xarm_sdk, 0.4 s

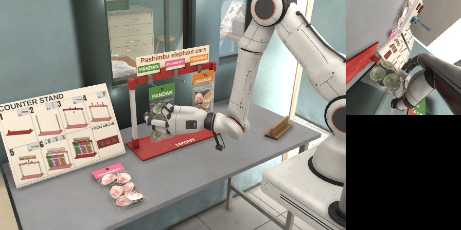R 659 221 181, 100 1 0, -1 100 1, 108, tips 21 1 176, 34 129 178, 9 130 178, -14 60 80, -31 60 72. Base. Camera -327 810 722, 76 -49 -43, -54 -84 -1
arm.set_servo_cartesian([659.0, 221.5, 180.6, 120.2, 89.6, 120.8])
arm.set_gripper_position(672)
arm.move_thumb(21.5, 0.5, 176.3)
arm.move_index(33.6, 129.3, 178.0)
arm.move_middle(9.2, 129.8, 177.8)
arm.move_ring(-14.2, 59.9, 79.6)
arm.move_little(-31.2, 59.6, 72.1)
base.move(0.0, 0.0, 0.0)

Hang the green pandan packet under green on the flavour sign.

arm.set_servo_cartesian([680.5, 226.2, 179.0, 109.5, 88.5, 111.0])
arm.set_gripper_position(579)
arm.move_thumb(21.6, 18.8, 176.9)
arm.move_index(32.8, 119.1, 178.6)
arm.move_middle(9.1, 121.7, 177.6)
arm.move_ring(-14.3, 60.2, 79.2)
arm.move_little(-30.6, 59.6, 72.1)
base.move(0.1, 0.0, 0.0)
